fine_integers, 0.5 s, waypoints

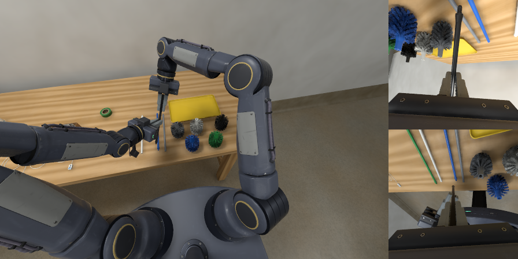R 488 38 1064, -39 32 -86, -17 -95 -28, 9. L 459 63 1011, 67 -55 -50, 64 77 0, 9. Camera 43 -14 1533, 55 -11 -83, -20 -98 0
48850,3779,106388,-27614,1516,6020,917,45865,6294,101067,7230,19945,-4162,862

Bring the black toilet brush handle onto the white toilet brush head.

48847,3795,106394,-27611,1504,5992,0,45859,6265,101098,7267,19907,-4204,2163
